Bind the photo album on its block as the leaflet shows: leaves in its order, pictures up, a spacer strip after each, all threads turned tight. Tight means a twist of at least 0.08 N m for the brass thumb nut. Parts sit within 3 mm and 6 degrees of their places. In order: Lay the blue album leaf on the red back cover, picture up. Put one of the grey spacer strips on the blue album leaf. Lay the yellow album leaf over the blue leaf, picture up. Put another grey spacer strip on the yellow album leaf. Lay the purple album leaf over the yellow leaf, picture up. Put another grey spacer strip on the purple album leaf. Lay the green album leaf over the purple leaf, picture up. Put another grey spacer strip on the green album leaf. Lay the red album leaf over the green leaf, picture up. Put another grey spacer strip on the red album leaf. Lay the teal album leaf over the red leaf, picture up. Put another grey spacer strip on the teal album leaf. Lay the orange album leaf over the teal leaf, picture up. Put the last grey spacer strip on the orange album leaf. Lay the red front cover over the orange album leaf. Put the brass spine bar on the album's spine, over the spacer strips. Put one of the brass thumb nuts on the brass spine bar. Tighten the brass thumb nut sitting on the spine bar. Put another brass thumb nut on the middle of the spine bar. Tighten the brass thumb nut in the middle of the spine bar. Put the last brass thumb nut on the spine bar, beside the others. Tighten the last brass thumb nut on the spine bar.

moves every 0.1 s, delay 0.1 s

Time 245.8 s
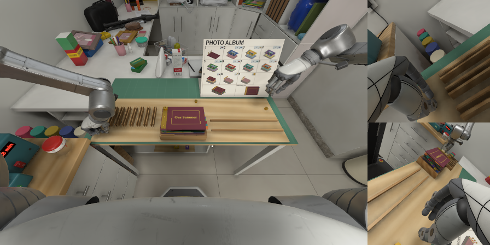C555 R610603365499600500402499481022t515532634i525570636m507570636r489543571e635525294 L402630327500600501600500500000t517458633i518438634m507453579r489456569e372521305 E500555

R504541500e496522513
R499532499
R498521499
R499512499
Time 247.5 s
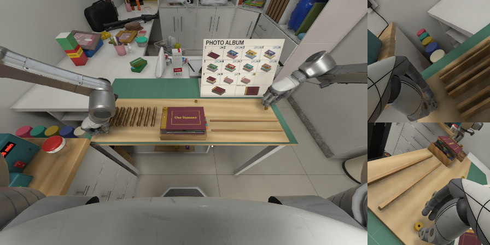C555 R615623366500600500402500479022t515532634i525570636m507570636r489543571e633536299 L402630326500600500600500500000t517458633i518438634m507453579r489456569e372521305 E500555

R500511499
R500511499
R500509499
R499507499
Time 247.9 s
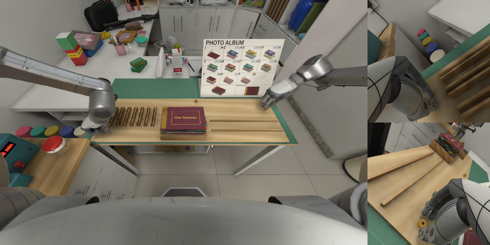C555 R615627366500600500402500480022t515532634i525570636m507570636r489543571e633538299 L402630326500600500600500500000t517458633i518438634m507453579r489456569e372521305 E500555

hold
R499500499
hold
hold
Rt500501500i500498500m500498500
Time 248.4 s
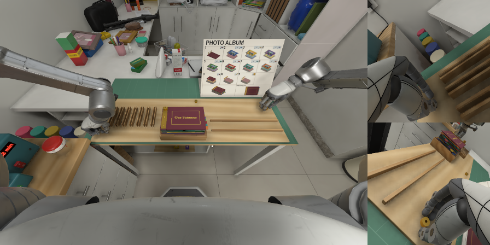C555 R615630365500600500402500480022t515532634i525570636m507570636r489543571e633539300 L402630326500600500600500500000t517458633i518438634m507453579r489456569e372521305 E500555

Rt501504500i500494500m500494500
hold
Rt501504501i500494500m500494500
Rt501503501i500494500m500494500
Rt500499500i500499500m500494500
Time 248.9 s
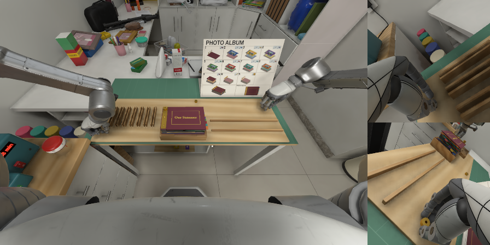C555 R615630365500600500402500480013t516535634i525565636m507564636r489543571e633539300 L402630326500600500600500500000t517458633i518438634m507453579r489456569e372521305 E500555

Rt500503499i500497499m499498499
Rt501508497i499496498m499498498r500500499
Rt502513497i499495498m499498498r500500497
Rt501510498i499496499
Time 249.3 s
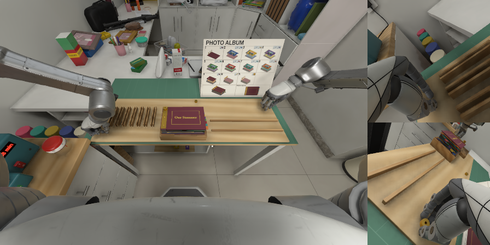C555 R615630365500600500402500480011t516535635i526562636m507561636r489543571e633539300 L402630326500600500600500500000t517458633i518438634m507453579r489456569e372521305 E500555

R499498499t501510498i499495499m500496499r500500497
R499493499t501509497i499494498m500496498r500500497
R499486499t500509497r500500497
R499476499t500509498r500500497
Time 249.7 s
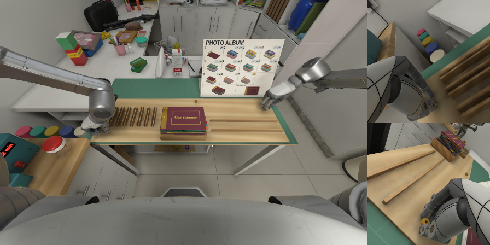C555 R615629365500600500402500480009t516537634i526563636m507562636r489543567e633539299 L402630326500600500600500500000t517458633i518438634m507453579r489456569e372521305 E500555

R499467499t500510497r500501497
R498456499t500510497r500501497
R494449499t500511496m500496498r500501497
R478449495t500512497i499494498m500495498e499472492
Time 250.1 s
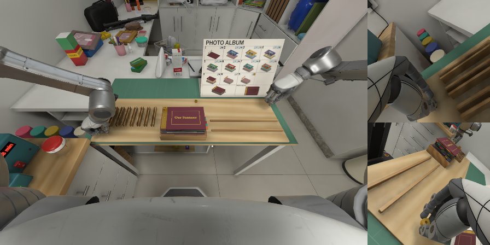C555 R615616365501600500402501480009t516537634i526562636m507561635r489544564e634532296 L402630326500600500600500500000t517458633i518438634m507453579r489456569e372521305 E500555

R460456491499499501500t500512497i499493498r500501498e498473492
R444473488t500512497e497479495
R435489486499499500500t500512497i498493498r500501499e495487501
R431498485499499500500t500512496r499502499e493491506
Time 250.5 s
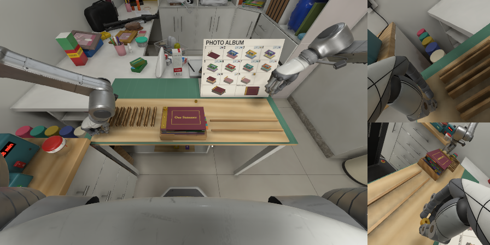C555 R602599363500600500402500479008t516537635i526562636m507561635r489545561e635521292 L402630327500600501600500500000t517458633i518438634m507453579r489456569e373521305 E500555

R429499484500498501500t500512496e490492510
R429499484t500511496
R429500484500499501500t500511496
R429499485500499501500t500511496
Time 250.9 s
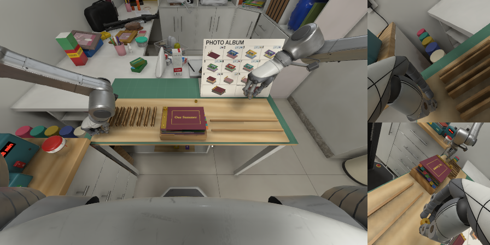C555 R574599356501600500403501477008t516537634i526562636m507562635r488547560e631516295 L402630326500600500600500500000t517458633i518438634m507453579r489456569e372521305 E500555

R430500484500498501500t500511497
R430499484t500511497e473493527
R430500484500499501500t500511497e468493529
R430500484500499501500t500512497e464494530
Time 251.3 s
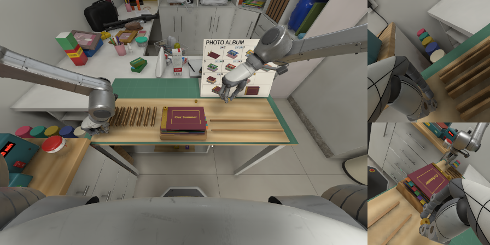C555 R546599350501600500403501475009t516537634i526562636m507561635r488547560e622513304 L402630326500600500600500500000t517458633i518438634m507453579r489456569e373521304 E500555

R429500484500498501500t500512497
R429500484t499512497
R430500484500499501500t499511496
R430500484501499501500t499511496
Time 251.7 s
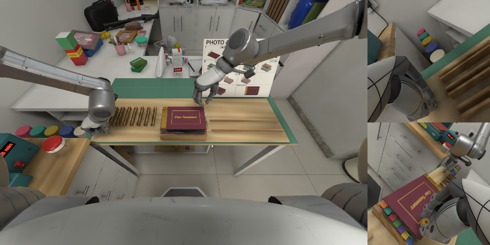C555 R517599344501600499404501473008t516537635i526562636m507561635r488547560e606510316 L402630326500600500600500500000t517458633i518438634m507453579r489456569e373521304 E500555

R431500485501498502500t499512496
R438501486t499511497
R447502488500499501500t499511497
R460506491t499511497 L500504499
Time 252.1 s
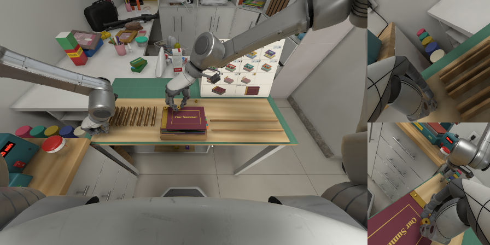C555 R491599338501600500404501471009t516537634i526562636m507561635r488547560e585508325 L403630326500600500600500500000t517459633i518438634m507453579r489456569e373521304 E500555

R471510493t499512496
R483511496t499512496
R493510498t499512496
R499506499t499511497
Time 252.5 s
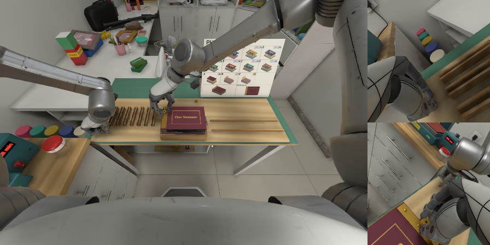C555 R478602335501600500404501471008t516537634i526562636m507561635r488547560e573509329 L403630326500600500600500500000t517459633i518439634m507453579r489456569e373520304 E500555

Rt499511497
Rt499511497
Rt499512496
Rt499512496
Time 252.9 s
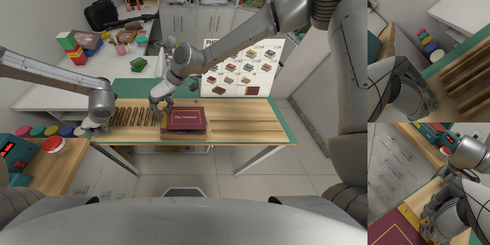C555 R477604335500600500404500471009t516537634i526562636m507561635r488547560e573511330 L403630326500600500600500500000t517459633i518439634m507453579r489456569e373520304 E500555

Rt498511496
R501500500t498511497
Rt498511497
R501500500t498511497
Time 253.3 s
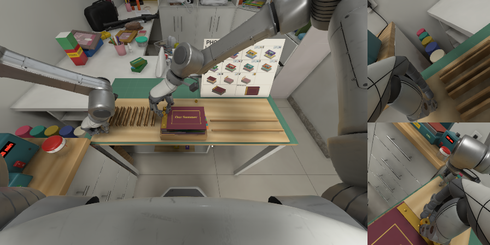C555 R477604335500600500404500471009t516537634i526562636m507561635r488547560e573511330 L403630326500600500600500500000t517459633i518439634m507453579r489456569e373520304 E500555

Rt498512496
Rt498512496
Rt498511496m500496498
Rt498511497
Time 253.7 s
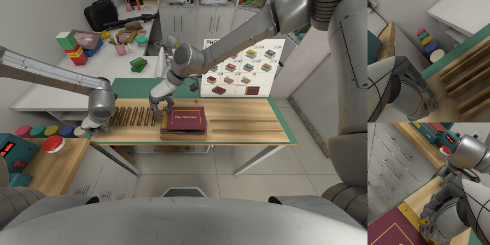C555 R478604336500600500404500471008t516537634i526562636m507561635r488547560e573511330 L403630326500600500600500500000t517459633i518439634m507453579r489456569e373520304 E500555

Rt498511497
Rt498511497
Rt498511496
Rt498511496
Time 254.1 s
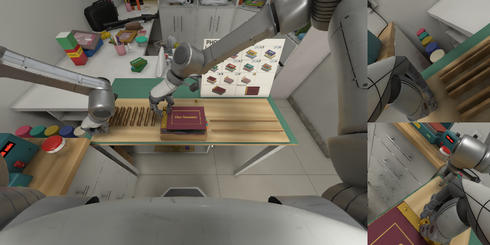C555 R478604336500600500404500471009t516537634i526562636m507561635r488547560e573511330 L403630326500600500600500500000t517459633i518439634m507453579r489456569e373520304 E500555

R501500499499500501500t498511496
R501501499496500501500t498511497
R501502499495500501500t497511497
Rt497511497i498492497
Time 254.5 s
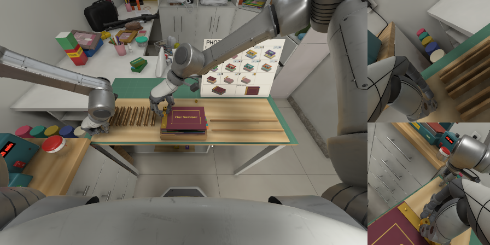C555 R478604336499600498404499471009t516537634i526562636m507561635r488547560e574512330 L403630327500600500600500500000t517459633i518439634m507453579r489456569e373520304 E500555

R500501498t497511497 L500505498
R500502499t497511496
R500503499t497512497 L500504498
R500503499t497512497i499493498
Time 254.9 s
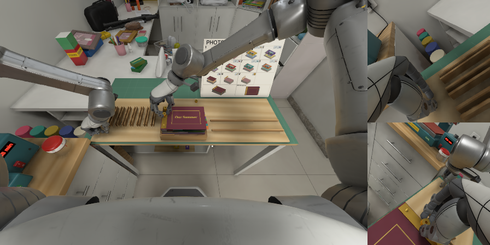C555 R478605335499600495404498471009t516536634i525561636m507561635r488547560e574514331 L403630326500600501600500500000t517459633i518439634m507453579r489456569e373521304 E500555

R500503499t497512497
R501503499t497512496
R501503500t497512496
Rt497512496i498493497
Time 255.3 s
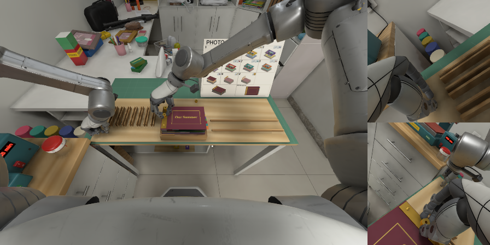C555 R478607335499600495404498471009t516537635i526562636m507561635r488547560e574515331 L403630326500600500600500500000t517459633i518439634m507453579r489456569e373520304 E500555

Rt497511497 L500505499
Rt497511497
Rt497511496
Rt497511496
Rt497511496
R500500499501503500500t497515495i498490496m500494497
R501500499504511499500t497516494 L500504498
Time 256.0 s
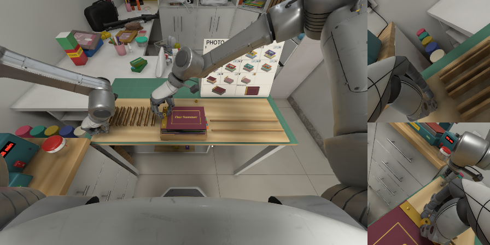C555 R478607335499600495404498471009t516537634i525562635m507561635r488547560e574516331 L403630327500600500600500500000t517459633i518439634m507453579r489456569e373521304 E500555

R501500498505522498500t497517495
R501500498503532499500t497517495
R500500498501540500500t497516495
R500500498500545500500t497517495
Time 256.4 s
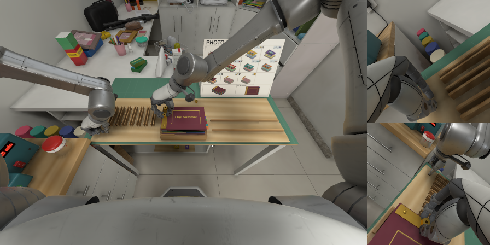C555 R478607335500600499400500506008t516537634i526562635m507561635r488547560e571505328 L403630326500600500600500500000t517459633i518439634m507453579r489456569e373521304 E500555

R500499498500547500500t497517495 L500505498
R499499498501547500500t497517494e447466479
R499500499501547499500t497517494e453480484
R500500499501548499500t497518494m499494498e462493491
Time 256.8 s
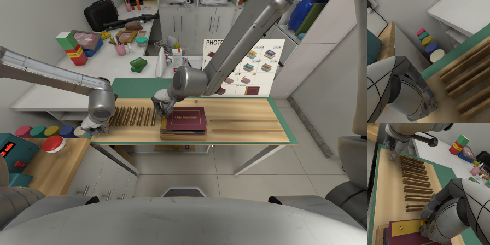C555 R478607335499600499425500566008t516537635i525561635m507561635r488547560e553488319 L403630326500600500600500500000t517459633i518439634m507453579r489456569e373521304 E500555

R500500499501548499500t497518494e469503498
R500500498501548499500t497518494e470509501
R500500498501539498500t497518494
R500500497501521498500t497518494
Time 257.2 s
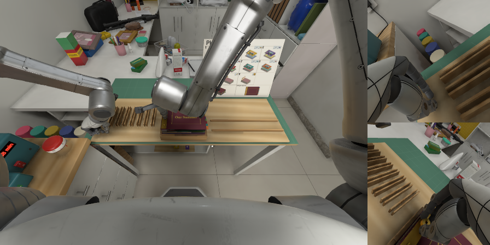C555 R478607335499600499482500598008t516537634i525561635m507561635r488547560e541488318 L403630327500600501600500500000t517459633i518439634m507453579r489456569e373521305 E500555

R500500498501507499500t497517494
Rt496517494 L500504499
Rt496517494m500493497
Rt496516494
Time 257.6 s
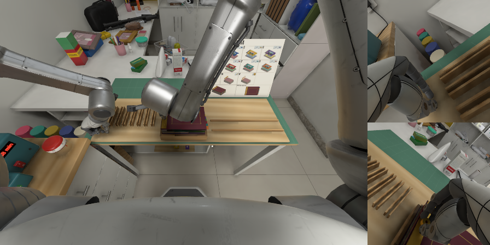C555 R478607335500600500493500600008t516537634i525562635m507561635r488547560e535488316 L403630327500600500600500500000t517459633i518439634m507453579r489456569e373521304 E500555

Rt498509497i499495498m500496498
R500501499500498500500t500501500i500499500m500499500
R500502499500496500500t500499500i500501500m500501500
R500502499500494500500
R500501499499487500500t500499500i500501500m500501500
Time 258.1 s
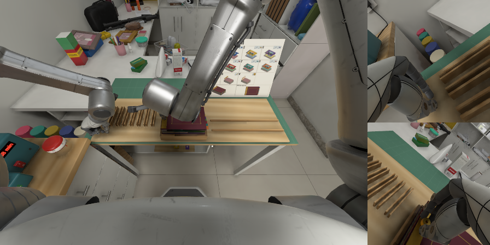C555 R478607335500600501489499599011t516536634i526563635m507562635r488547560e536488317 L403630327500600500600500500000t517459633i518439634m507453579r489456569e373521304 E500555

R500501499499473500500i500501500m500502500
R501500499500459501500t499496500i500505500m500505500e548514517
R501500500500449501500m500507500r500498505
R502500500499444501500m500507500r500499505
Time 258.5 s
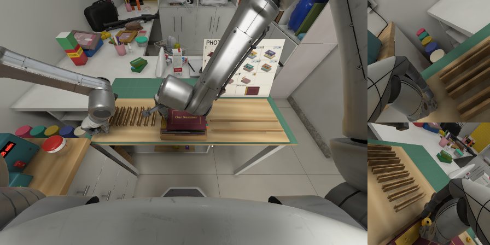C555 R478608335500600500449500586016t516533634i526566635m507566635r488547560e547491321 L403630327500600500600500500000t517459633i518439634m507453579r489456569e373521304 E500555

R502500501499442501500t500500499m500503500r500499506
R502499501500441501500t500501500m500499500r501499506
R501499501499441501500m500498500
R501499501499441500500r501498504
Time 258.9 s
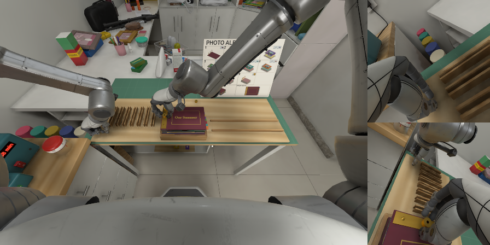C555 R478608335501600501402500520020t516532634i526568635m507570635r489545568e566499325 L402630326500600500600500500000t517459633i518439634m507453579r489456569e373521304 E500555

R501499502499442500500e495527513 L500505498
R500499501499442500500r500499502
R500500501498441500500
R499499501498441500500 L500504499
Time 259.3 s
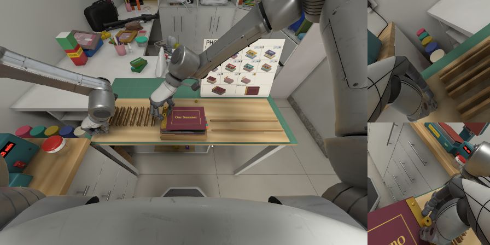C555 R478608335500600501419501441020t516533634i526568635m507569635r490543571e565508330 L403630326500600500600500500000t517459633i518439634m507453579r489456569e373521304 E500555

R498499500499442499500e449518506
R498499500500442499500
R498499499500441499500
R498499499500452499500
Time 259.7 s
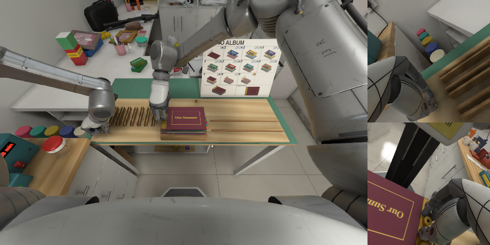C555 R478608335499600500489500401020t516533634i526568635m507569635r489543571e548515332 L403630326500600500600500500000t517459633i518439634m507453579r489456569e373521304 E500555

R498498499500474498500
hold
R500499500500499499500
R500500499
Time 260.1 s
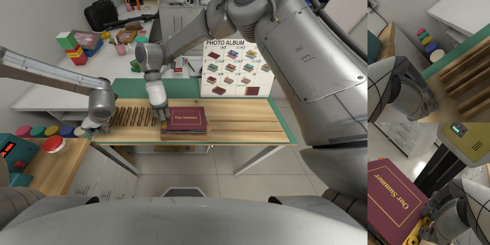C555 R478608335500600500523500403020t516533634i526568635m507569635r489543571e537518331 L403630326500600500600500500000t517459633i518439634m507453579r489456569e373521304 E500555

hold
hold
R500499499500501500500t500502500i500499500m500498500
R500499499500503500500t501505500i500495500m500495500
R501499499500505500500t501505500m500495500
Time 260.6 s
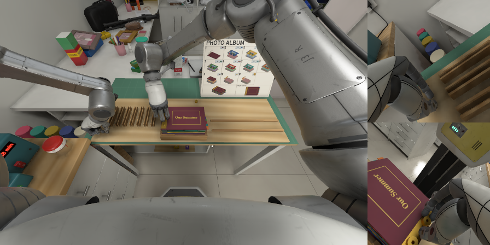C555 R478608335500600500522500402018t516533634i526568635m507568635r489543571e537518331 L403630326500600500600500500000t517459633i518439634m507453579r489456569e373521304 E500555

R501500499500509500500t501505500i500495500m500495500
R501500500501521500500t500502500i499500500m500495500e517497502
R501499500501535501500t500500499i500501500m500495500
R502499500500549501500t500504499i499497499m500498499
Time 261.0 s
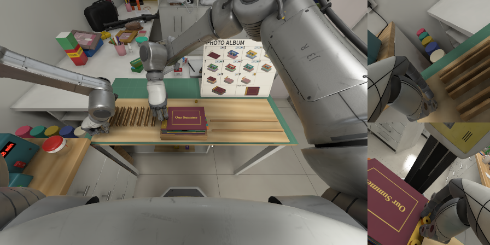C555 R478608335501600501500501400011t516537635i526565636m507563636r489543571e540517332 L403630326500600500600500500000t517459633i518439634m507453579r489456569e373521304 E500555

R502500500500558501500t501510497i499492498m500496497r500500498e550488500
R502499499500562501500t502518495i499490497m500494496r500500497
R502499498500563501500t502519494i499490497m500492496r500500497
R502499498500563502500t502519494m499494497r500500497
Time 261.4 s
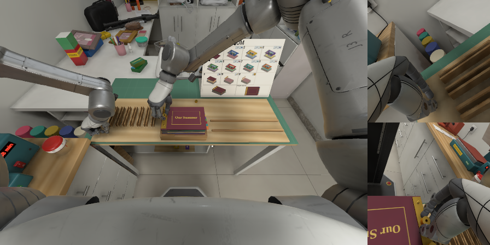C555 R477608335501600501428501431008t516538634i526564636m507560634r490543569e558511331 L403630326500600500600500500000t517459633i518439634m507453579r489456569e373521304 E500555

R502498498500563502500t502518494r500500497
R501499497500563501500t502518494i497490497m500497499r500500497
R500499497500563501500t502518493r500500497
R499498497501562501500t502517494m500499500r500501497
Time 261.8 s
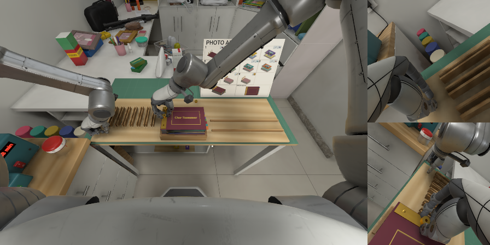C555 R478608335500600499401501513007t516538634i526564636m506558633r490543566e568502327 L402630326500600500600500500000t517459633i518438634m507453579r489456569e372521304 E500555

R499499497501562500500t502518493i498490496r500501497
R498499497501562499500t502518493r500501497e443479488 L500505499
R498499498501563499500t502518494
R497499499502563499500t502518494r500501498e434491486
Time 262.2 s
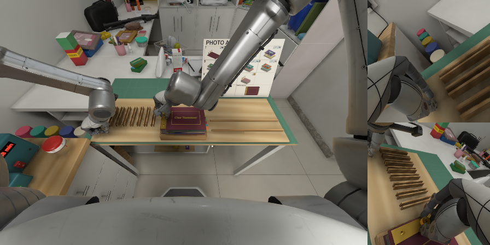C555 R478608335499600498447501585007t516537634i526563636m506558634r489545562e555493323 L402630326500600500600500500000t517458633i518438634m507453579r489456569e373521304 E500555

R497498499502559499500t502518494
R498499499501538498500t502519494r499502499
R498499499t502519494m501500500
Rt502519494
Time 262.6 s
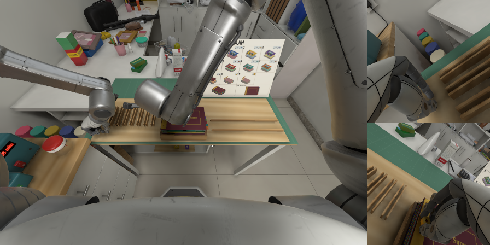C555 R478608335500600499512501599007t516537634i526563635m506559634r489546560e534490318 L403630327500600500600500500000t517459633i518439634m507453579r489456569e373521305 E500555

R498499500501500500500t502519494
Rt501518493m500498499 L500504498
Rt501518493
R500500500500500500500t501518493
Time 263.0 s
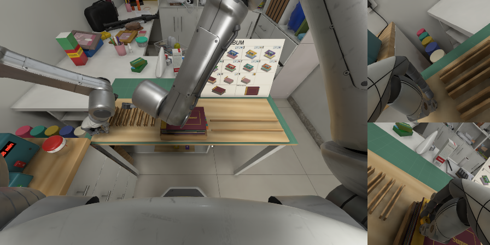C555 R478608335500600500512500599007t516538634i526564635m507559634r489547560e532490317 L403630327500600500600500500000t517459633i518439634m507453579r489456569e373521305 E500555

Rt501518494
Rt501518494m500499500
Rt501518494
R501499499t501518494
Rt501518494i497489496
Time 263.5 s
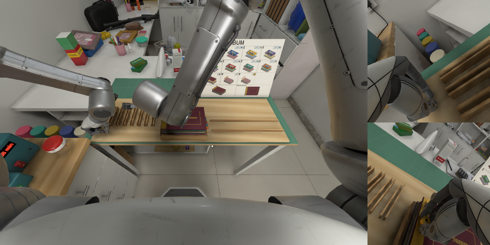C555 R478608334500600500512500599007t517538634i526564636m507559634r489547560e533490317 L403630327500600501600500500000t517459633i518439634m507453579r489456569e373521305 E500555

R500500500t501518494
Rt501517494
Rt501517494
Rt501517494
Rt501517494i498488496
Rt501517494
Rt501517494
Rt501517494
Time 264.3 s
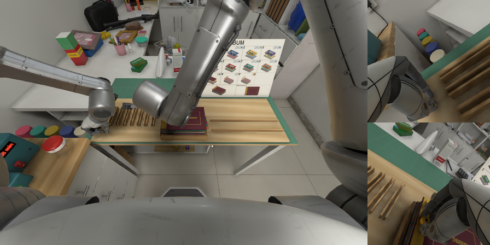C555 R479608334500600500512500599007t517539634i526564636m507559634r489547560e533490317 L403630327500600500600500500000t517459633i518439634m507453579r489456569e373521304 E500555

Rt501512496i498492497
R499499500500498500500t500503499i500498499m500499500
R497498501500497500500t500499500i500501500m500501500
R498498501500494500500
R498499500500488501500t500500499i500501500m500502500
R499499500500476501500t500500499i500502500m500502500 L500505499
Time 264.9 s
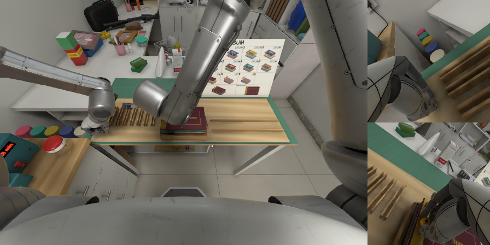C555 R478608335501600500508500600010t516536635i526565636m506559634r489547560e534490318 L403630327500600500600500500000t517459633i518439634m507453579r489456569e373521304 E500555

R499499500500462501500t500498499i500504500m500505500e540507513
R500499500500449501500t499497500m501509500r500498504
R501500499500441500500m501509501r500499506e563517515
R502500500500438501500r500499506
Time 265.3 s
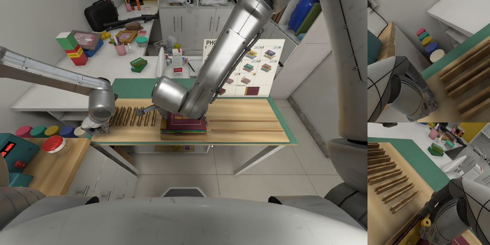C555 R477608335500600500460500592017t516533634i526569636m506565634r489546561e548493322 L403630327500600500600500500000t517459633i518439634m507453579r489456569e373521305 E500555

R502500500499437501500m500501501r501499506 L500504498
R502500500499437501500i500499500r501499505
R502499500499437501500r501498504
R501499501499437501500t500501500r500499502e500520510
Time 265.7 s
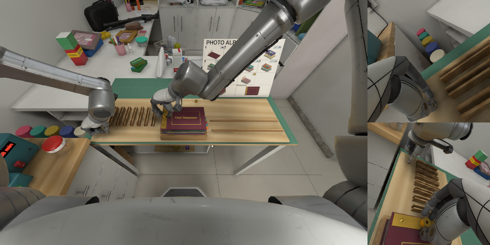C555 R477608335501600501404501527021t515532634i526569636m507570635r489544569e567499325 L403630326500600500600500500000t517459633i518439634m507453579r489456569e373521304 E500555

R501499501499437500500
R501500501499437500500
R500500500499437499500 L500505498
R499500500499438499500
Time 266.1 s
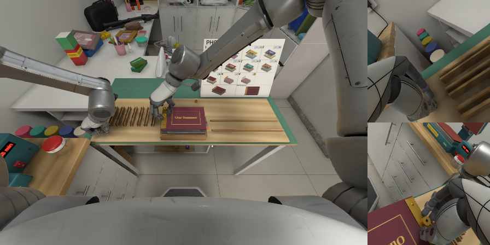C555 R478608335499600502419500442020t516533634i526568636m507569635r489543571e562506329 L403630326500600500600500500000t517459633i518439634m507453579r489456569e373521304 E500555

R498499499499438499500
R499499499499437498500 L500504499
R499499499500445498500
R499500499500467498500
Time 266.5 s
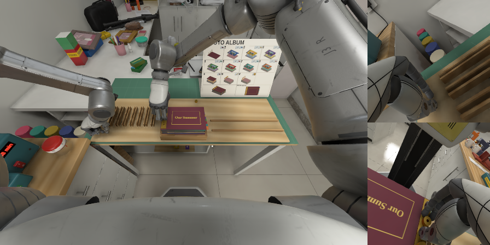C555 R478608335499600501494501400020t516533634i526568636m507569635r489543571e543514331 L403630326500600500600500500000t517459633i518439634m507453579r489456569e373521304 E500555

R499499499
R500499499500498499500
R500499499
R500500499t500501500i500497500m500497500
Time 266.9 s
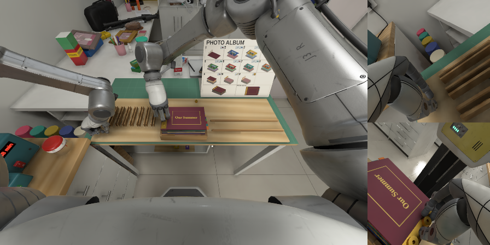C555 R478607335500600500523500403020t516533634i526568636m507569635r489543571e536516331 L403630326500600500600500500000t517459633i518439634m507453579r489456569e373521304 E500555

R500500499500501500500t501504500i500494500m500495500
R500500498500503500500m500495500
R501499499500506500500t501504501i500494500m500494500
R501499500500512500500t501504500i499499499m500500499e507498501
